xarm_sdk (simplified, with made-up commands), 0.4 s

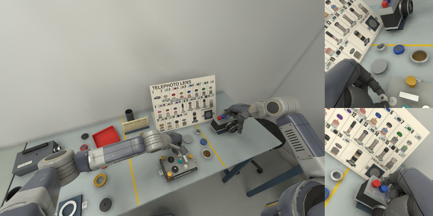R 484 -400 191, 0 0 -100, 99 17 0, 70, tips 15 -13 123, 15 102 125, 6 43 74, -10 40 66, -21 39 60. L 414 -123 94, -14 -19 -97, -81 59 0, 3, tips 15 -33 125, 16 -57 126, 7 -45 62, -10 -43 56, -22 -42 51. Base. Camera 114 -11 702, 70 -8 -71, -11 -99 0
right.set_servo_cartesian([484.0, -399.7, 191.1, -179.8, -0.2, 99.9])
right.set_gripper_position(623)
right.move_thumb(15.4, -12.5, 122.9)
right.move_index(15.4, 102.4, 124.8)
right.move_middle(6.3, 43.4, 74.3)
right.move_ring(-9.9, 40.3, 65.8)
right.move_little(-21.5, 38.5, 59.7)
left.set_servo_cartesian([414.0, -123.3, 93.6, -179.9, -13.8, -125.9])
left.set_gripper_position(24)
left.move_thumb(15.3, -33.3, 124.7)
left.move_index(15.9, -56.9, 125.8)
left.move_middle(6.6, -45.0, 62.4)
left.move_ring(-10.5, -42.5, 55.7)
left.move_little(-21.9, -41.8, 51.0)
base.move(0.0, 0.0, 0.0)

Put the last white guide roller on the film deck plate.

right.set_servo_cartesian([484.2, -399.3, 191.5, -179.7, -0.2, 99.9])
right.set_gripper_position(625)
right.move_thumb(15.1, -11.9, 123.5)
right.move_index(15.4, 105.7, 123.5)
right.move_middle(6.1, 42.8, 74.5)
right.move_ring(-9.6, 40.0, 66.7)
right.move_little(-21.2, 38.6, 59.7)
left.set_servo_cartesian([406.3, -132.2, 91.4, -180.0, -13.8, -128.3])
left.set_gripper_position(0)
left.move_thumb(16.7, -42.8, 122.3)
left.move_index(17.5, -47.2, 122.7)
left.move_middle(6.6, -44.9, 62.2)
left.move_ring(-10.7, -42.8, 55.4)
left.move_little(-21.4, -41.7, 51.0)
